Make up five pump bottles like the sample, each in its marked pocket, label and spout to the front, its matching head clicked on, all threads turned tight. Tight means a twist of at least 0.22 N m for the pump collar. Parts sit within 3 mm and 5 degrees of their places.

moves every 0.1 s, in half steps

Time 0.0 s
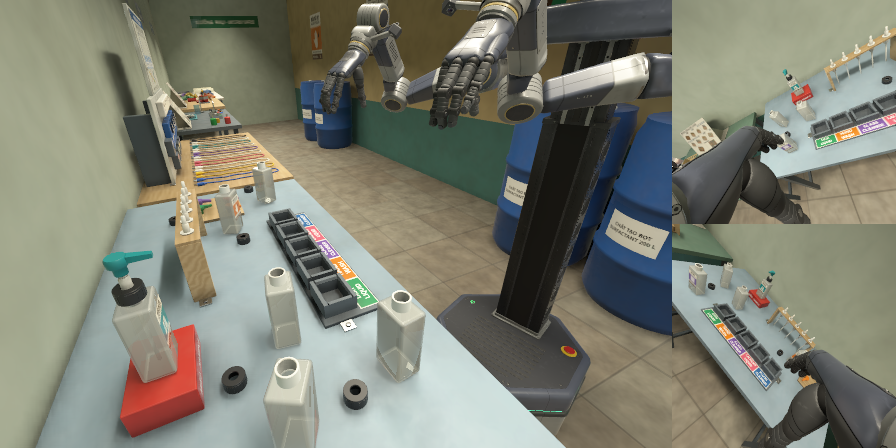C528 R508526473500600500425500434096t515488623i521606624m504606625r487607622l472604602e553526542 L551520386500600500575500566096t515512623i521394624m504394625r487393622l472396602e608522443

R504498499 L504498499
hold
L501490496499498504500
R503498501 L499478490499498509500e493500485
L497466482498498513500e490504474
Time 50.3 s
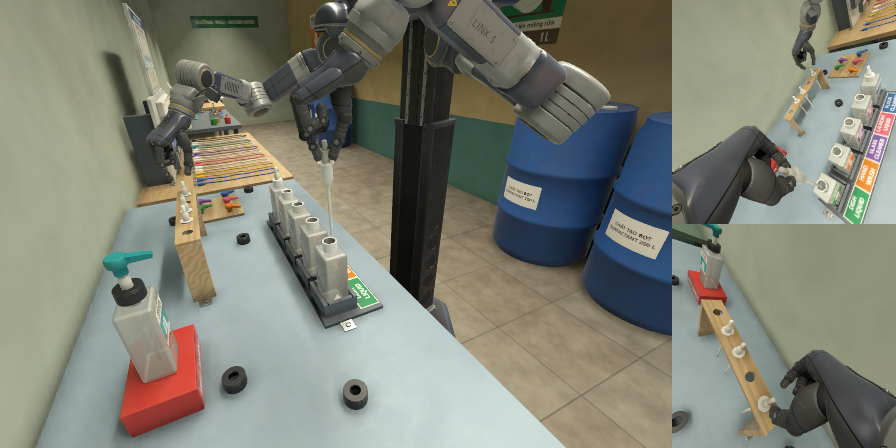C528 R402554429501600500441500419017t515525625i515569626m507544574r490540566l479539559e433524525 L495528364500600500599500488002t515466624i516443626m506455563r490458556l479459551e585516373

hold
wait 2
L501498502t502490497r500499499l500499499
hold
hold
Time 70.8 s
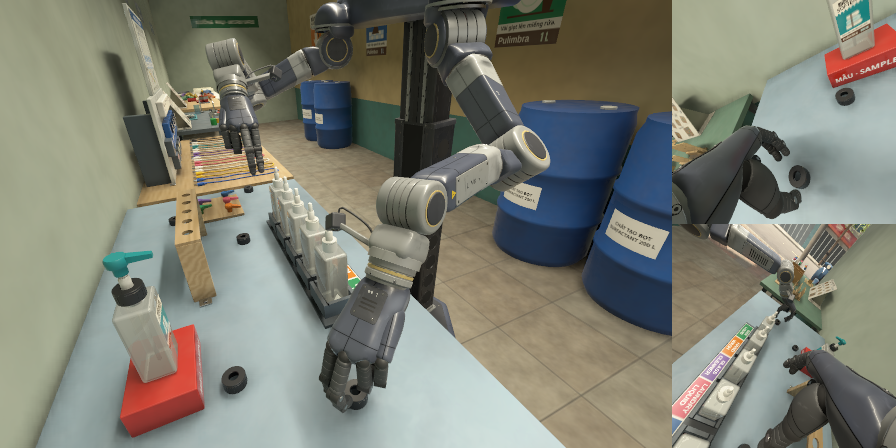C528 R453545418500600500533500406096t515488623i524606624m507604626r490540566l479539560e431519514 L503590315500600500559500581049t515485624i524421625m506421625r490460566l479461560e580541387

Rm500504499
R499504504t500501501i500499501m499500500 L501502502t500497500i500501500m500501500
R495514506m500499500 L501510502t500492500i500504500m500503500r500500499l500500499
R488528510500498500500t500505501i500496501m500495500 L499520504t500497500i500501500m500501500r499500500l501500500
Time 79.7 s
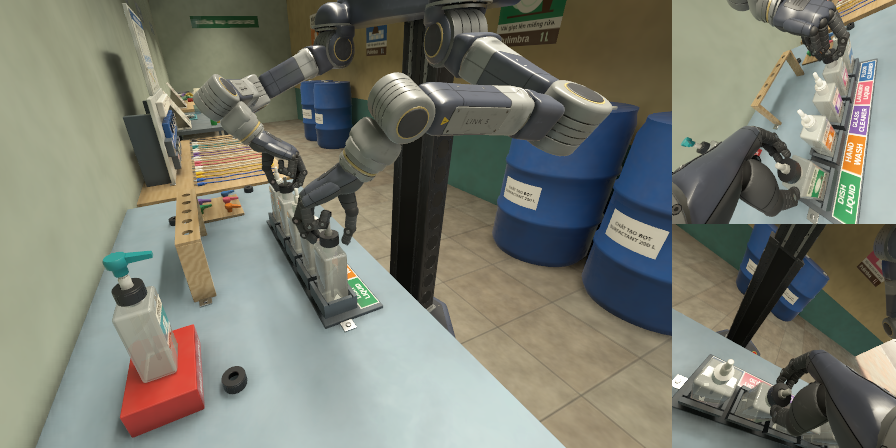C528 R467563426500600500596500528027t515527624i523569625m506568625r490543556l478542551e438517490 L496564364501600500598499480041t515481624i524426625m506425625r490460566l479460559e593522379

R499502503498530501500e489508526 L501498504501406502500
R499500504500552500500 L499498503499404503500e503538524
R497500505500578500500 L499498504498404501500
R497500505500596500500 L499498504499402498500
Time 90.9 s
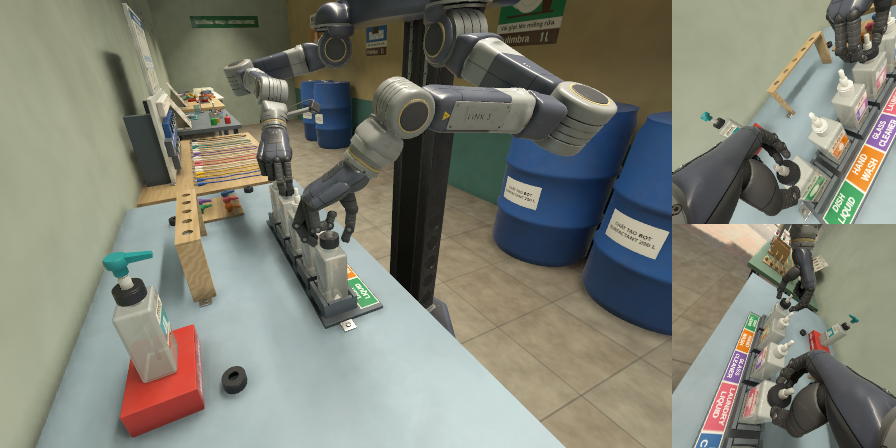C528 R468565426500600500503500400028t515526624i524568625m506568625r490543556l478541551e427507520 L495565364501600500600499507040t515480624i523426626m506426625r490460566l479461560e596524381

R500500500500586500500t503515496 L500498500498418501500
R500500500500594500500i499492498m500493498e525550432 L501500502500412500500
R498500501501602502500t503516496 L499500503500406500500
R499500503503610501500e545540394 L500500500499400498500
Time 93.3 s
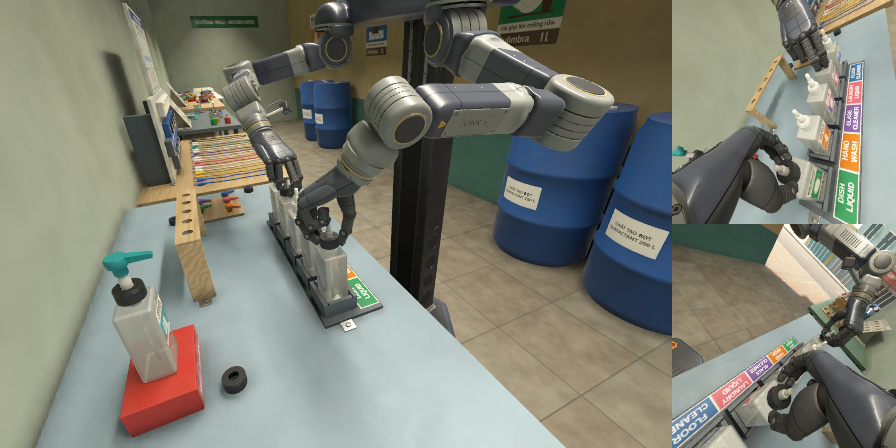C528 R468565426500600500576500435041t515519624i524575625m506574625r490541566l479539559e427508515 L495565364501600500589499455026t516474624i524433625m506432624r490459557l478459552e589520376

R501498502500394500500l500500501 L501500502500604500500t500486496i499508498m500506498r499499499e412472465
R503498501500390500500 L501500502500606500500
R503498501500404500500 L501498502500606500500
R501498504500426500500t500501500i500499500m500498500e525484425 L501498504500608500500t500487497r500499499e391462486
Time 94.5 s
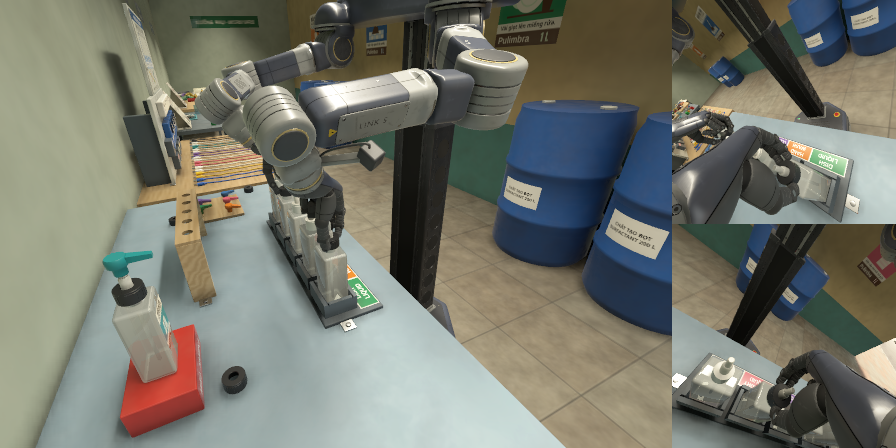C528 R468565425500600500596500528028t515525624i524568625m506567625r490541564l479540558e435507490 L495565364500600500475500403034t516477624i524429626m506429625r490458556l478459551e553509369

R501498504t501516496i499492498m500492498r500500497l500500498 Li500497500r500501502l500501501
Rr500500497l500500498 Lt499502500m500499500r500501504l501503503
R501498504500516500500r500500497l500500498 L501498504500484500500m500499500r500501507l501502505e510498499
R501500502500540500500t501515496r500500497l501501498 L501498504500462500500m500499500
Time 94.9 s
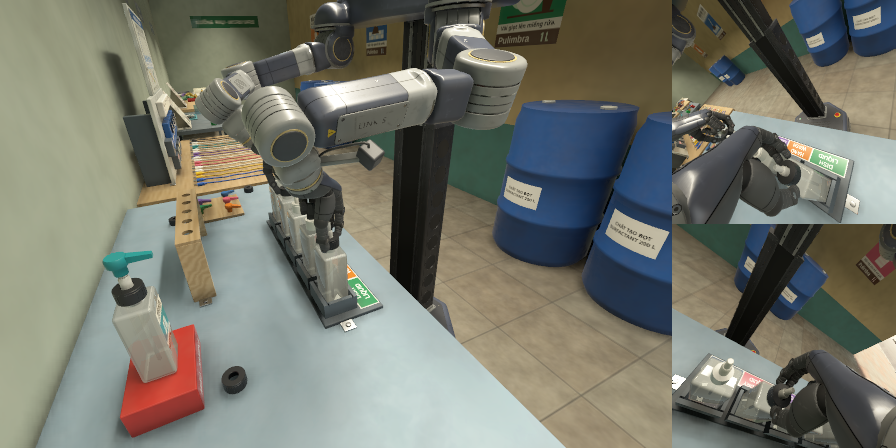C528 R468565426500600500596500526027t515526624i524568625m506567625r490540561l479540556e434507491 L495565364501600500476500403038t516480624i524426626m506427625r490460559l478461553e554508369

R499500503500570500500e477514566 L503498503498432501500t500501500r500501503l500500502
R499500504500596500500t502513497i499493499m499494498r500501497l500501498 L501500504498408501500m500499500r500500502l500500502
R499500504500606500500l500500498e475510600 L501498504501398502500r500500502e596534512
R499500504500606500500t502512497m500494498l500500498 L501498502501396502500r500500502
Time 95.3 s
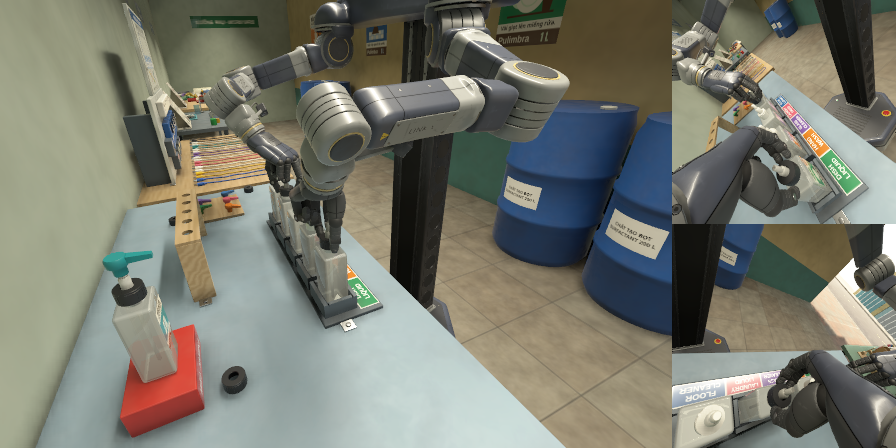C528 R468565426500600500592500460027t515526624i524568625m506567625r490541558l479541553e429510508 L495565364501600500540499408040t515481624i524426626m506425625r490460564l478461557e571514370

R499500503498598501500i499494498m500495498r499501498l500501498e485484572 L501498502501402502500r500500502l500500502e590528527
R501500502498586501500t502510498 L501498502501410502500
R499500504500576500500t502509498i499495499m500496499r499501499 L501500502500416500500
R499500504500572500500t502511498r500501500e497488518 L499500503500416500500e558510526
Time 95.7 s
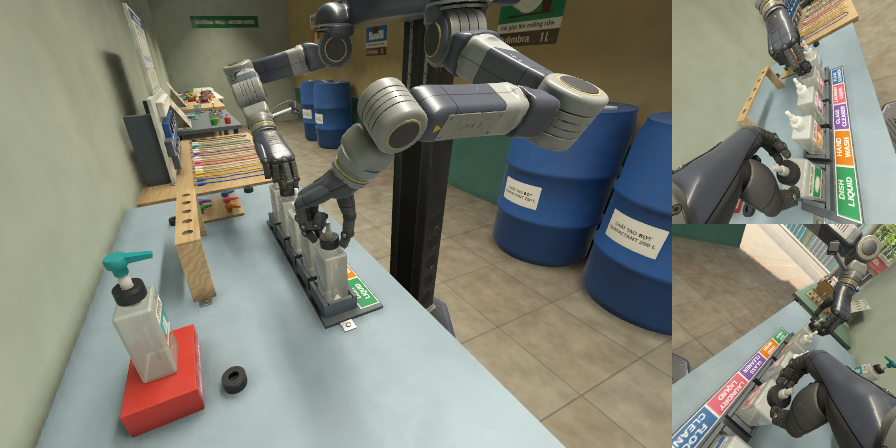C528 R467565426500600500548500412027t515525624i524568625m506567625r490542556l478542551e426505520 L495565364501600500589500455040t515481624i524426626m506425625r490460566l478461559e589520376

R501500504500572500500t501512497m500495498 L499498503498414501500
R501500504500576500500i499494498 L501498504498416501500e532528528
R501500502500580500500t501511497 L501498504500420500500
R501500502500584500500t502510498m500495499 L501498502500420500500
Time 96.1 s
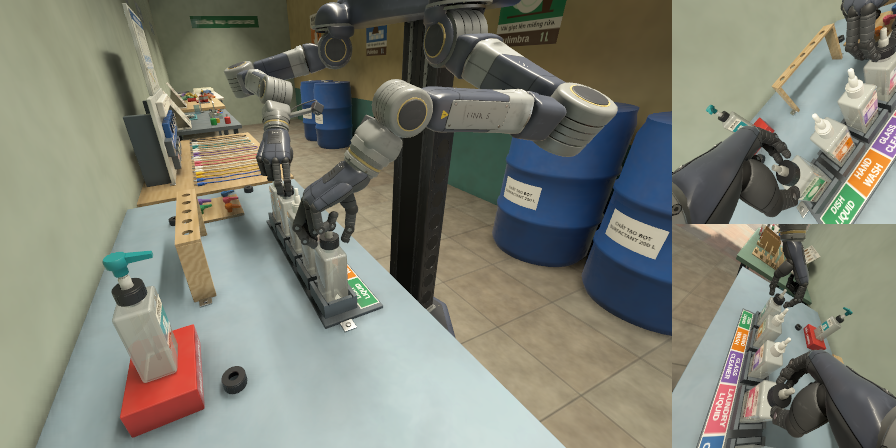C528 R468565426500600501502501400027t514526624i524568625m506568625r490542556l478542551e427509519 L495565364501600500600499508040t515481624i524426626m506425625r490460566l478461559e596524381

R501500502500592500500t502512498m500494499 L500498500500416500500
R501500502500598500500t503515496i499492498m500493498 L501500502500410500500
R501500502501606502500e541544402 L501500502498402501500
R501500502503610501500t502514497 L500498500497396499500
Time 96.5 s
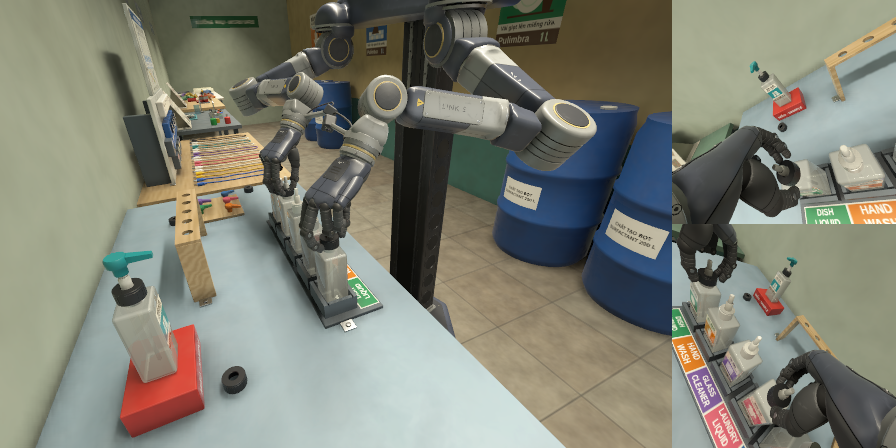C528 R468565426501600499437500422027t515526624i524568625m506567625r490542556l478542551e434520504 L495565364500600501574499567040t515481624i524426626m506425625r490460566l478461559e590531383

R501500502503592501500t502513497i499493499e549528409 L501498502499412498500e417526490
R501500504503568501500t501510498i499494499m500495499 L501500502499434498500t500497500i500504499m500503500e435508485
R501500504501542502500t501504499i500498499m500498499 L501500502499460498500t500496500i500506499m500505500
Rt500499500i500501500m500501500 L501500504499482498500t500496500i500505500
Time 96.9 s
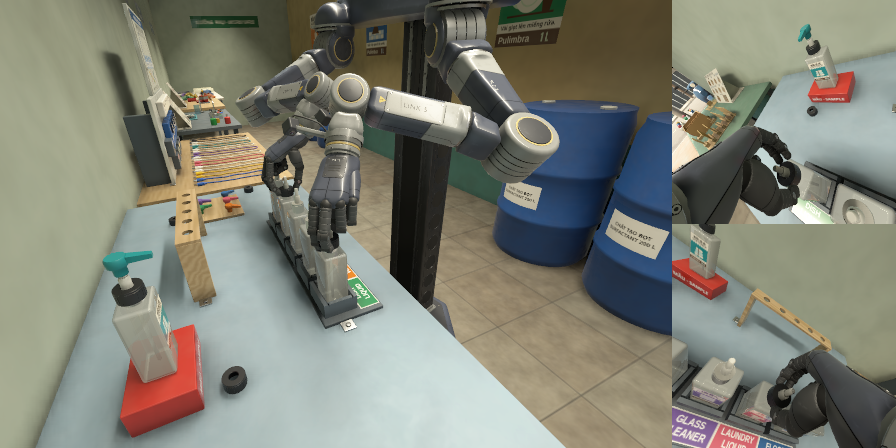C528 R468565426500600499403500474028t515525624i524568625m507567625r490543556l478542551e442525490 L495565364500600500523500597035t515479624i524430625m506428625r490460566l478461559e577535381

R501500504502486499500t500498500i500502500m500502500 L501500504499496498500t500497500i500503500m500505500
R501498504502456499500t500498500i500504500m500503500 L501498504500506500500t500497500
R499498503500424500500t500497500i500504500m500504500e456472566 L501498502500524500500t500498500i499501500m500501500
R499500503498400501500t500496500i500504500m500505500r500499504l500499501 L501500502500546500500t500492499i499504500m500503499r500499498l501500499
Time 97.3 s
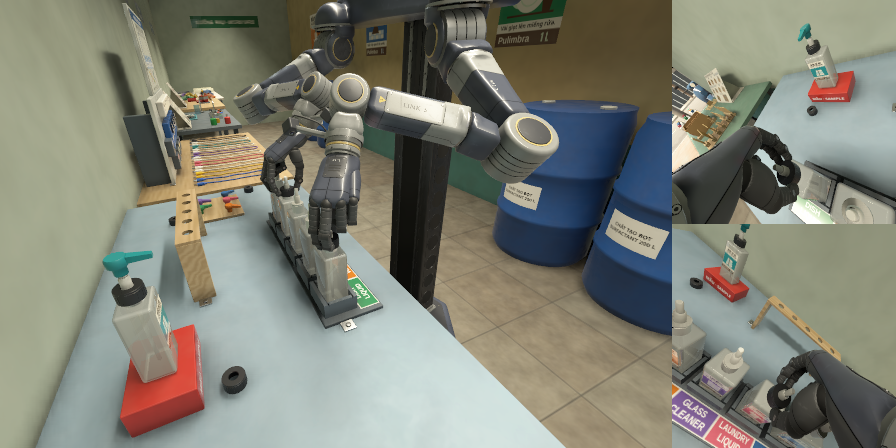C528 R468565426500600500415501447034t514522624i524572625m507571625r490543556l478542551e437522497 L495565364500600500529500596030t516477624i524432625m506432625r490460566l478461559e579534382

R501500504500390500500l501498505e451456605 L501500504499572498500t500486497i499507499m500506498r500500497l501499497e568476502
R503498503500388500500r500497505l500499504 L501500504500594500500t500485496i499507498m500507497r500500497
R501498502499396498500r500499505l500499503e470444578 L503498501500598500500t500484496i499509498m500508498r500500497l501500497
R501498502497408499500r500499505l500500502e476428549 L502498499501590502500t500486497i499508498r500500497l500500498
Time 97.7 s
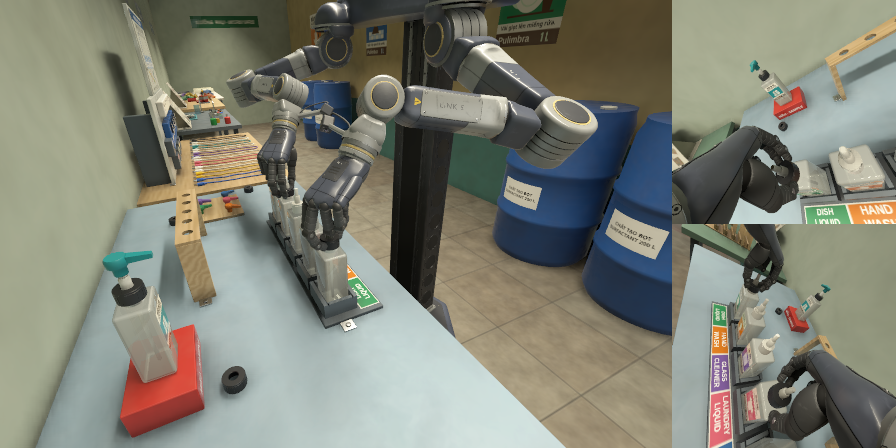C528 R468566426500600501480501402040t514519624i524574625m507574625r490540562l478540555e428512517 L495565364501600500579499561026t516474624i524433625m506432625r490460563l479460556e593528382

R500498500497418499500r500501503 L500498500501584502500t500487497r500500497l500500498
R498498501499426498500r500500502l500500502 L501498502501580502500t499488497i499506498m500506498r500500497l500499498
R498496501499430498500 L501498502501578502500t499491498i500504499m500504499l500499498
R499496498497430499500l500500502 L501498502503578501500t499493498i500503499m500503499r500499497l500499498
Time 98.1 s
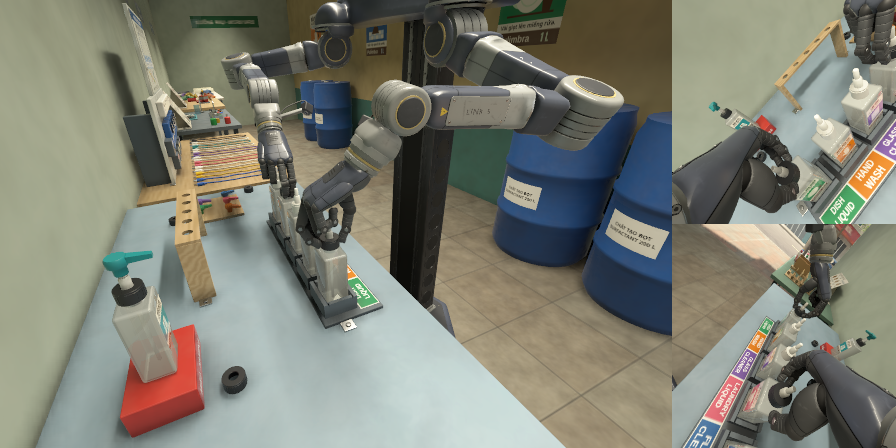C528 R467565426499600501536501407040t514519624i524574625m507574625r490540566l478540557e426501520 L495565364501600500600499505027t516475624i524434625m507433625r490460559l479460553e597520380

R501498497497430499500 L501498502502578499500t499493499
R503498501499422498500e514556471 L501500502500584500500t499494499i499503500m500503499r500499499
R503498503499408498500 L501500502500592500500t499495499i499502500m500502499r499499500l500500501
R503500503500398500500l501499501 L501500502500600500500t499494498i500503499
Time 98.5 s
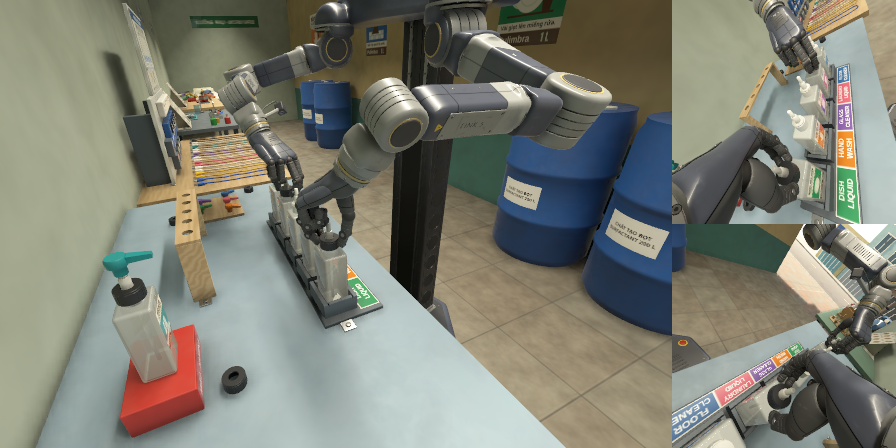C528 R468565426500600500582500443040t514519624i524574625m507574625r490540566l478540559e428510513 L495565364501600500584499445028t516476624i524433626m507432625r490459557l478459552e586519375

R501500502500390500500e521496399 L501500502500606500500t499494499i500503499r500499501e402470468
R501500502500396500500 L501500502500608500500t499493499m500503499
R501498502500416500500 L501498502500608500500t499489498i499505499m499505499e389460480
R501498504501442502500t501505500i500496500m500495500 L501498504500598500500t499487497i499506499m499506498r500499499l500500499
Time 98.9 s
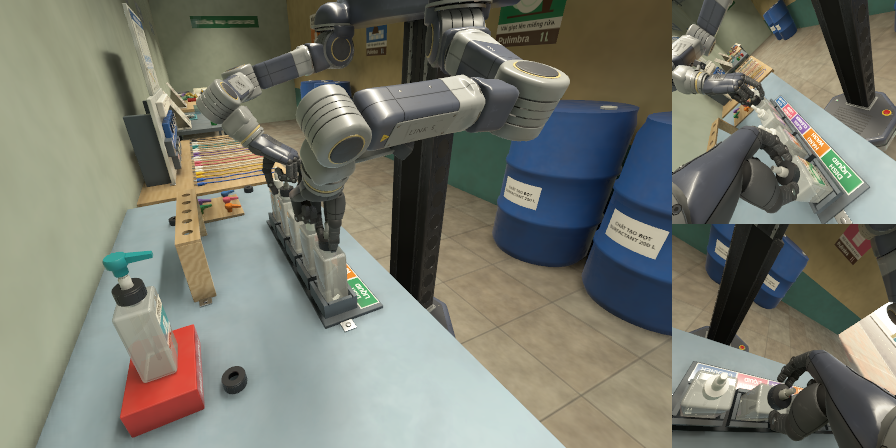C528 R468565426501600500599499513040t514519624i524574625m507574625r490540566l479539560e433509494 L495565364500600500520501402027t516475624i524433625m506432625r490458558l478459553e565512369

R501498504501468502500 L501498504499578498500t499488497r500499498l500499498
R501498504499488503500i500496500m500495500 L501498504497554499500t500493499i500504499m500504499r500500499l500500499
R501498504498496501500t500504500i500496500m500497500 L501498504497530499500t500499500i500501500m501500500r500501501l500500501
Ri500499500 L503500503499514498500t500501500i500498500m500499500
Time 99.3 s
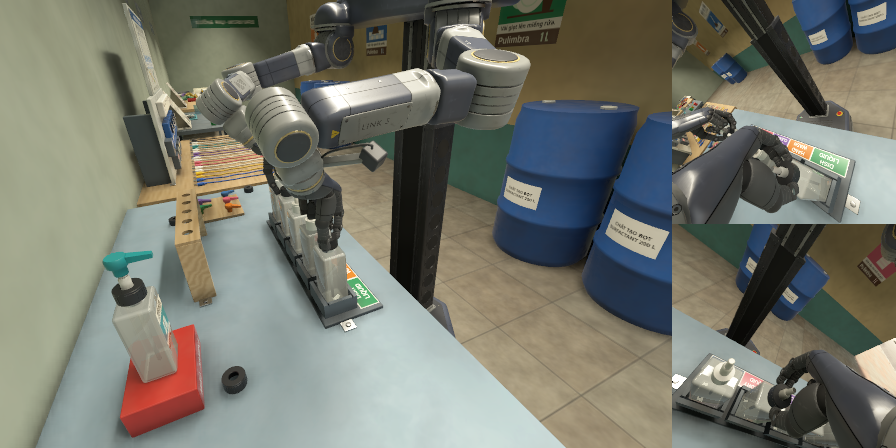C528 R468565426500600499596500528031t515524624i524569625m507569625r490540566l479539560e435508490 L495565364500600500477500403028t516476625i524434625m506432625r490458557l478459552e554509369

R501500502t501509498i499496499m500496498r500501498l500501498 Lt500502500i500497500m500497500
Rt501515496i499494498m499493497r500500497l501500497 L501498502t500503500i500496500m500496500
Rt501515496i499493498m499493497r500500497l501500497 Lt500505500i500494500m500495500r500500501l501501501
Rt501516496i499492498m500491497r500500497l501500497 Lt499504500m500496500r500500502l500500502
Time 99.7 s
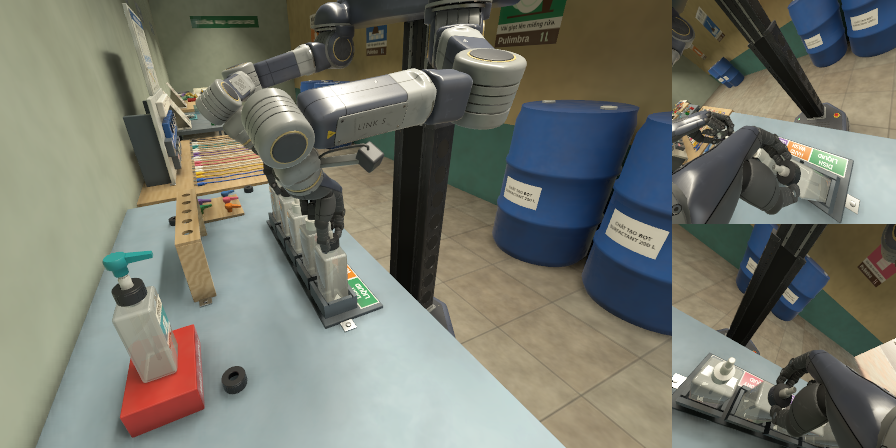C528 R468565426501600500596500528027t515526624i524568625m506568625r490540563l479539557e435508490 L495565364500600501475501403036t516479625i524429626m506428625r490458559l478459553e553508369

Rt501515496r500500497 Lt499502500l501502503
Rr500500497l500500498 Lr500500502l501502503
Rm499492498r500500497l500500498 Lr500500502l501501504
R501498504t501511497i499495499m499494498l500500498
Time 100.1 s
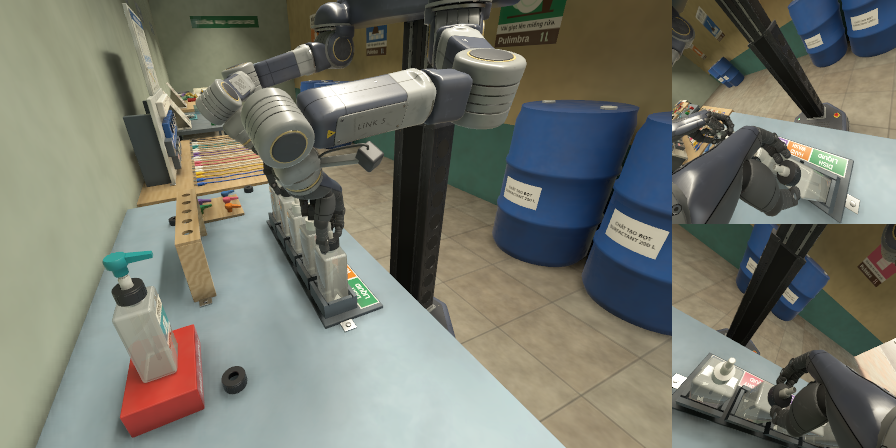C528 R468565426500600500596500528027t515526624i524568625m506568625r490540560l479539554e435508490 L495565364501600500475501403040t515481625i524426626m506426625r490458561l479461557e553508369

Rt501510498m500495499r500501497l500501498 Lr500500502l500500502
Ll500500501
Rl500501499 Lr500500502l500500501
R499498504500502500500r499501499l500501499 L501500502498498501500
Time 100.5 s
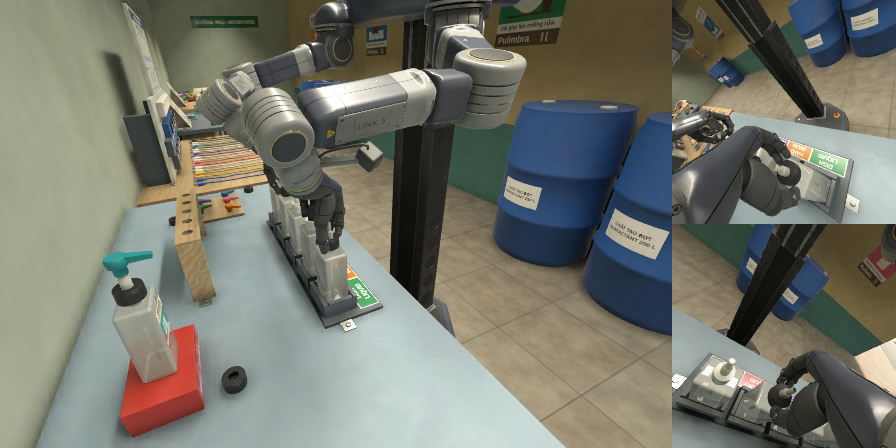C528 R468565426500600500596500528028t515525624i523568625m507568625r491541557l479540552e435508490 L495565364501600500475501403040t515481625i524426626m506426625r490458564l479461559e553508369

R501500502500520500500e493498513 L501500502498482501500r500501501e512500498
R501500502500542500500 L501498504500460500500r500501501
R501500504500572500500r500502499 L501498504500430500500
R501500504500596500500e473516590 L501498504500406500500r500501501e585528505
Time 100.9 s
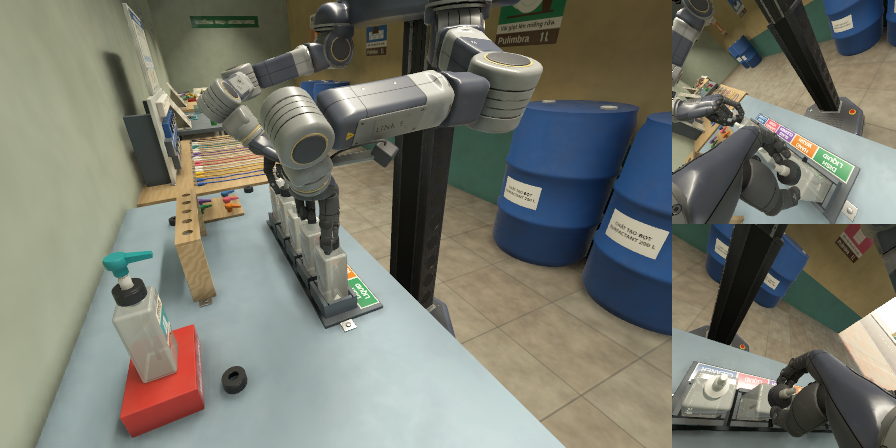C528 R468565426500600500600500497028t515525624i523568625m507568625r490542556l478541551e432510498 L495566364501600500505500400040t515481625i524426626m506426625r490459565l478461560e561511369

R501500502500608500500t501512497m499494498 L503498503500394500500
R501500502500610500500t502513497i500494499m499493498l500501500e481496588 L503498503499392503500e603532520
R501500502500598500500t502514497 L501498502499400503500
R500498500500584500500 L501498502501410502500
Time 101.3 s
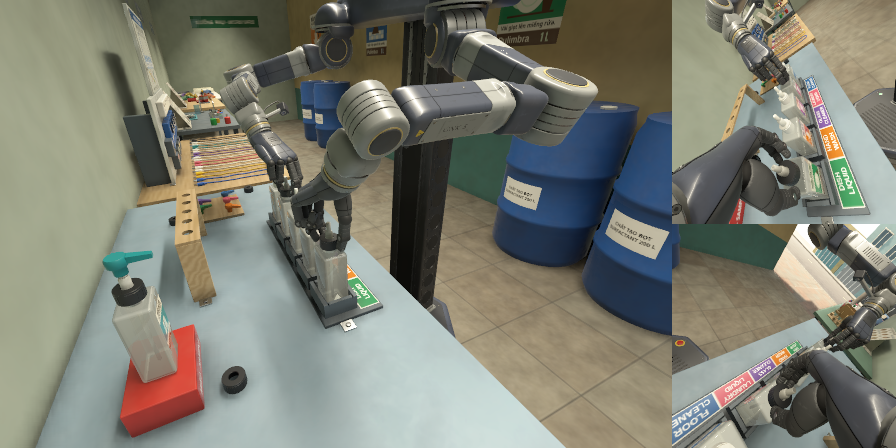C528 R468565426500600501569501428027t514526624i524568625m506568625r490543556l478542551e427509517 L495565364501600500573499432040t515481625i524426626m506426625r490460566l479461560e582517373

R500500500499576498500t502513497 L499498503501416502500e563512527
R499500503500572500500t502512497i499495499m500494498e497488516 L499500503500418500500
R501500504500572500500t502511497i499496499 L501498502500418500500e543508522
R501502502500576500500t502510498m500495498 L501498504500420500500e525546534
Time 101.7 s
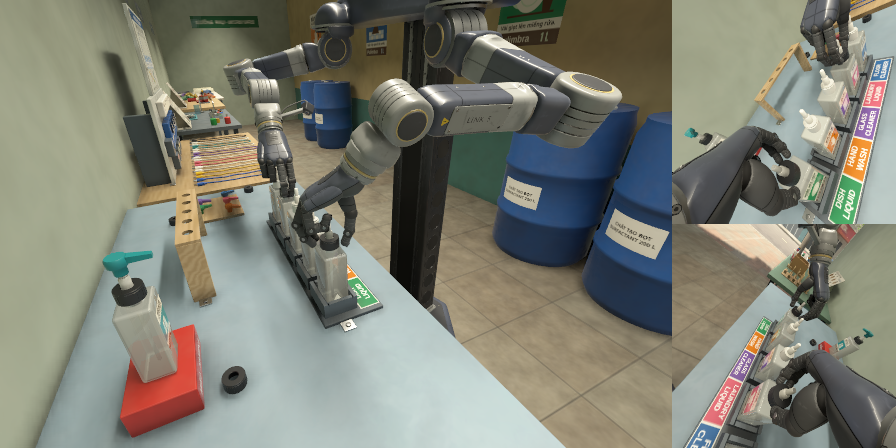C528 R468565426500600501528501404028t515526624i524568625m506568625r490543556l478542551e426506521 L495566364501600500598499480040t515481625i524426626m506426625r490460566l479461560e595520378

R500500500500580500500 L501498502498420501500e506566540
R498500501500588500500e519558461 L501500502498416501500
R497500499500598500500t501512497 L500498500500410500500
R498500501501606502500e535552412 L500500500500404500500
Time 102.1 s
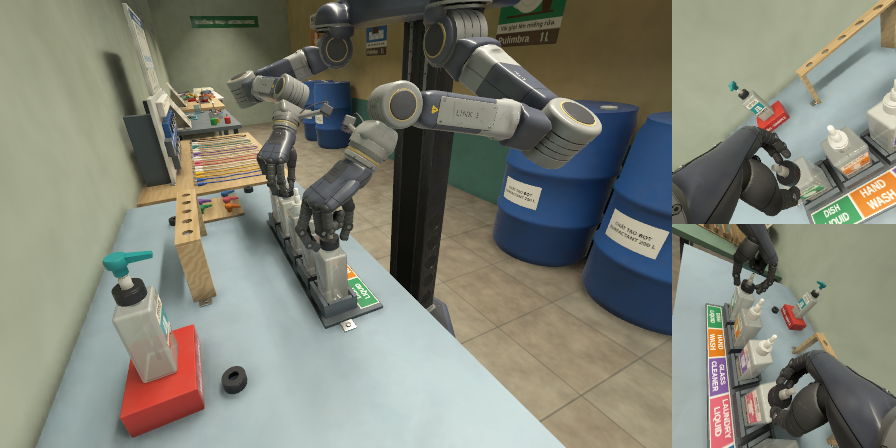C528 R468566426501600500466501406028t515525624i524568625m506568625r490543556l478542551e430516513 L495565364500600500591500541040t515481625i524426626m506426625r490460566l479461560e594531385

R498500501501610502500 L500500500499398498500
R499500503501606502500t502512497i499495499m500493498e551536400 L501500502499400498500
R499500504503586501500t503513497 L501500504499418498500e424516486
R499500504503560501500t502508498i499496499m500495498 L503500503499442498500t500494500i500506500m500505500
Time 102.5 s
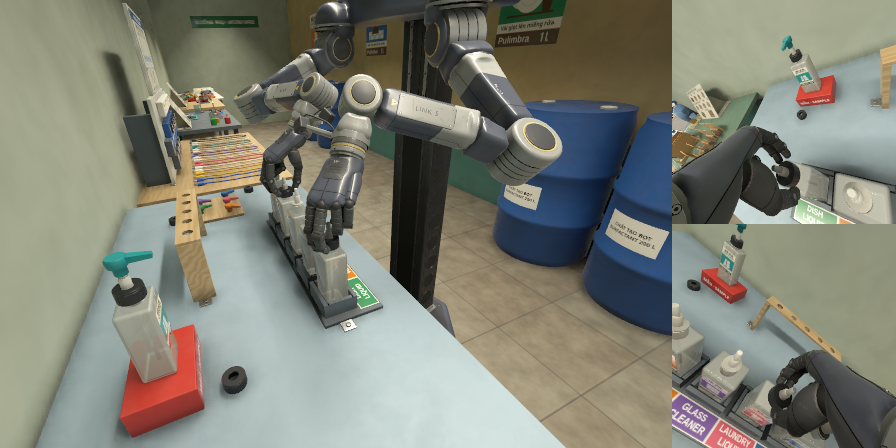C528 R467565425501600499408500462028t514526624i524568625m506568625r490543556l478542551e440524494 L495565364499600501536500593040t515481625i524426626m506425625r490460566l479461560e580537384

R501500504503534501500t500502500i500499500m500499500 L503498501499466498500
R501500504503508501500t499499500i500501500m500501500 L501500504499486498500t500495500i500506500m500505500
R501500504500476500500t500498500i500503500m500503500 L501500502499500498500t500497499i500502499m500501499
R501500504500446500500t500497500i500504500m500504500e467480544 L501500504499512498500t500492498i499504499m500503499r500500499l500500499e509490495
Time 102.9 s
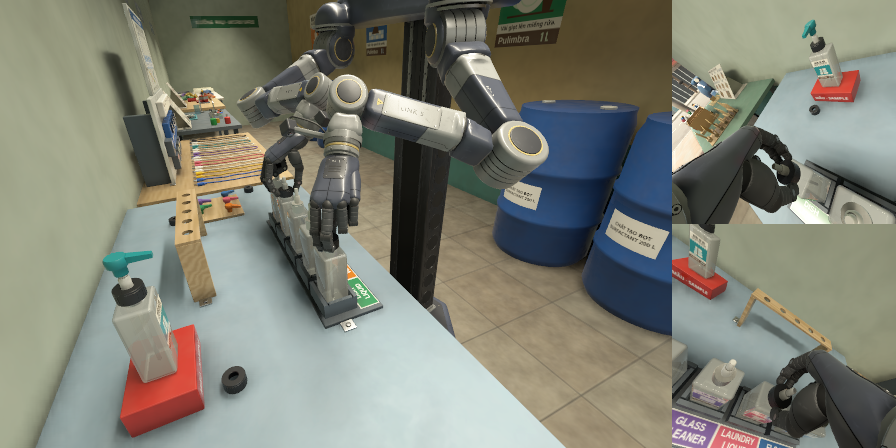C528 R467565425500600500405500468031t514524624i524569625m506570625r490543556l478542551e441525492 L495565364500600500522500598030t515476625i524432625m506431625r490460566l479461560e576538384

R499500503500418500500t500496500i500504500m500504500 L499498504499530498500t501488498i499505499m500504499r500500497l501500497
R501500502500396500500e448462596 L499498503500554500500t500491498
R503498503500388500500 L501500502500580500500t500490498i499506499m500504499r500500497l501499497
R504498505500390500500e462448593 L503500503500596500500t500489497i499507498m500505498r500500497l501500497e578464503
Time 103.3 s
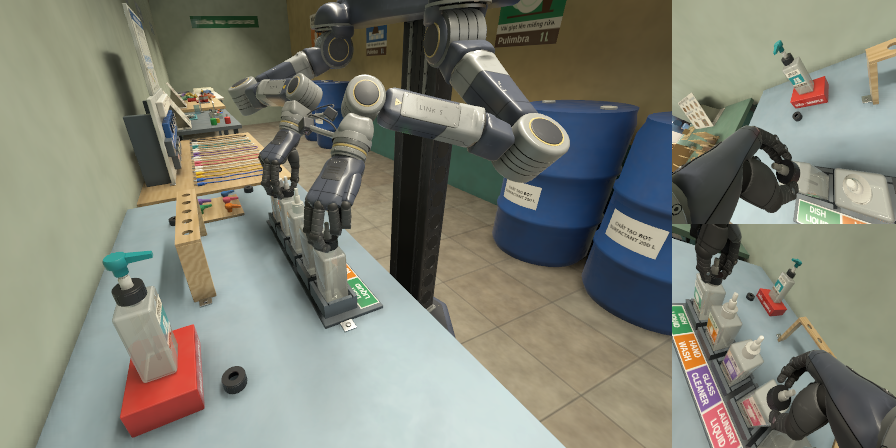C528 R467566425500600501449501414039t514520624i524573625m507574625r490543556l478542551e431518509 L495565364501600500557499582028t516474624i524432625m506431625r490460563l479461556e586535384

R503498503497400499500m500501500r500499502l500500502 L503498501501596502500t500488497l500500498
R501498502497410499500t501499500i500501500r500498506l501498505e478430543 L502500499501588502500t500486497i499509498m500507498r500500497l500500498
R501498502499420498500r500499504l501496505 L501498502501582502500t500485496l500500498
R498496501499430498500r500497504l501498505 L501498502501576502500r500499497l500499498
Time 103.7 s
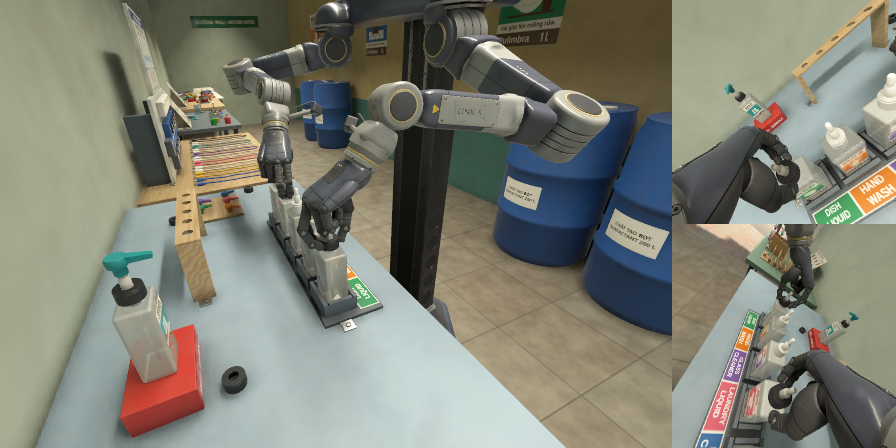C528 R468566426499600501515501401040t515519624i524574625m507574625r490541560l479540555e426504519 L495566364501600500596499529027t516474624i523433625m506432625r491460559l479460554e596526382

R498496501497434499500r500498504l500500503 L501498502501574502500t500486496i500507498m500506498l500499498
R498496501497432499500l500500503 L501498502500574500500t500488497m500505498
R501498502499430498500 L499498503500576500500i499506499m500505499r499499499l500499499
R503500501499420498500r500501502 L499498503502582499500t499489498
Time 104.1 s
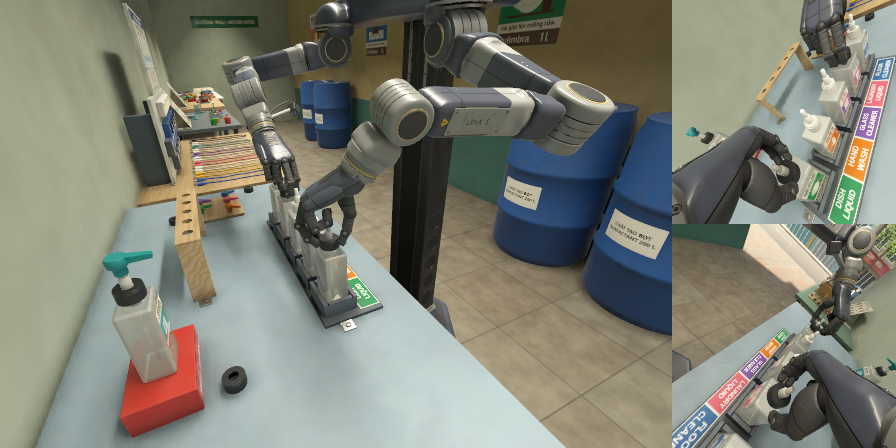C528 R467566426500600500561501421041t515519624i524574625m507574625r490539564l478539559e426505518 L495566364501600500597499475027t516475624i524433625m506432625r490459557l479459552e592522378

R503500501500406500500 L501500502502596499500i499506499r499499499l500499499e429478466
R501500502500394500500 L501500502500604500500t499490498r500498499
R501500502500388500500 L501500502501608502500t500491498i500504499m500503499
R503498503499398498500e529492403 L501500504500608500500t499493498m500502499e395462472
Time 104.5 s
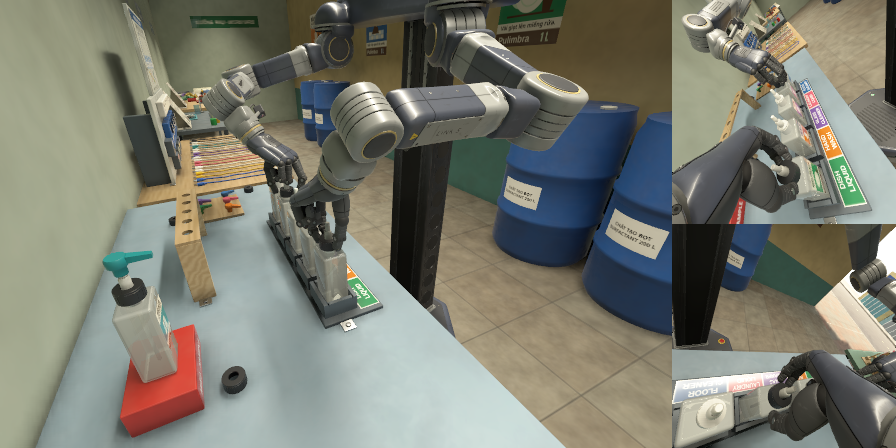C528 R467566426500600500599500485041t515519624i524574625m507575625r490540566l478539560e430509502 L495566364500600500553500415027t515475624i524433626m506432625r490457556l478458551e575517371

R501498504500422500500 L501500504500608500500t499494499i500503499r500500501l500500501
R499498504501450502500t500505500i500495500m500495500 L501498504498596501500m500502499r500501502
R501498504501474502500 L501498504497574499500t500492498i499504499m500503499l501501502e426472498
R501500504498488501500i500495500m500495500 L501500504497550499500t500496499i500502499m500502499r499500500l501500500
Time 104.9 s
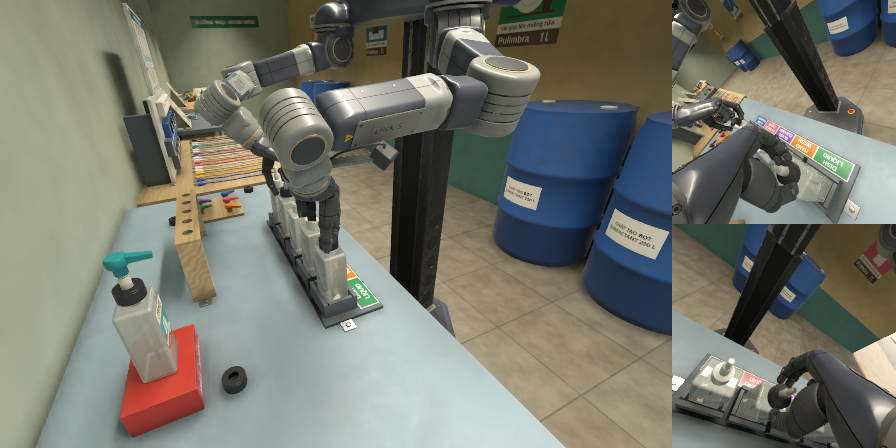C528 R468565426501600500597499526033t515523624i524571625m506571625r490540566l478539560e435507490 L495566364500600500487500401028t515475624i524432625m506432625r490458557l478459552e557510369

Rt500504500i500497500m500497500 L501498504499526498500t500500499i500500501m500501500r500499499l500500499
Rt500504499m500498499 L503498503499510498500t500502500i500499500m500498500
Rt501510498i499496499m500495498r500500497l501501498 Lt500503500i500497500m500497500
Rt501516496i499493498m499493497 Lt500503500i500496499m500496500
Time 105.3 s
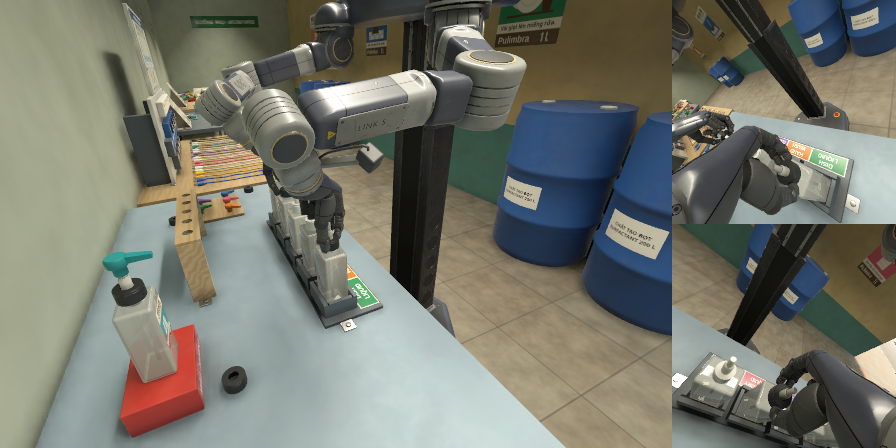C528 R468566426501600500596500528029t515525624i524569625m507569625r490540565l479539559e435507490 L495566364500600500475500403032t516478624i524431625m506430625r490457557l478459551e553509369

Rr500500497l501500497 Lt500504500i500495500m500496500r500501502l500500501
Rt501515496i499492498m500492498r500500497l500500498 Li500496500m500497500r500502504l501501504
R501498502500514500500t502519495i499490498m500490497l500500498 L501500502500488500500m500498500r500500504l500501503
R501498502500536500500r500500497l500500498e487504527 L501500502500466500500r500500504l501502505
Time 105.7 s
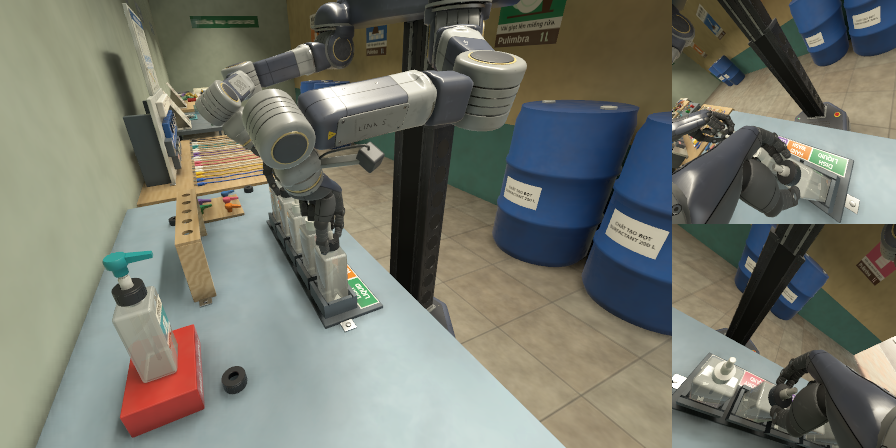C528 R468566426500600500597500524027t515526624i523567625m506568625r490540561l479540556e434508491 L495566364500600500478500402040t515481624i524426625m506426625r490458560l478460554e554509369

R499500504500562500500r500500497l501501498 L501498504500438500500r500500503l500500503
R499500504501590502500t501512497i499494498m500493498l500501498e472512586 L501498504498412501500l500500503e578526503
R501500502500606500500t501511498i499495499m500494499r500501497l500501498 L501498504498398501500r500500502l500500502
R501500502500608500500l500500498e480500592 L501498504500396500500e598534520
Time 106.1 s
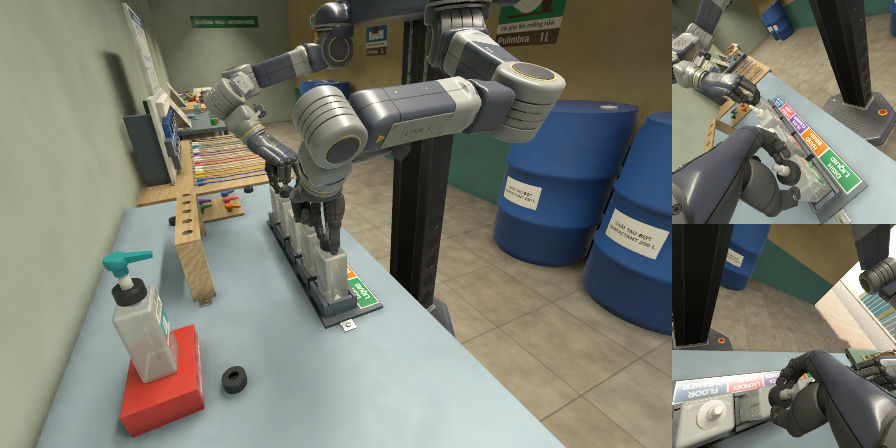C528 R468566426500600500593500464027t514526624i524567625m507568625r490540558l479541553e429510507 L495566364501600499537499407041t515481624i524425625m506426625r490458563l478460558e570515370

R501500502500600500500t502512497l500501498 L501498502501400502500r500500502
R499500503497586499500t502511497r499501499e487472552 L501498502501408502500r500501501l501500501e580526529
R501500502497576499500t502508498i500497499m500496498 L501498502499414503500
R501500504500574500500t502504499i500498499m500497499r499502500e498496521 L499498503498428501500r500501501
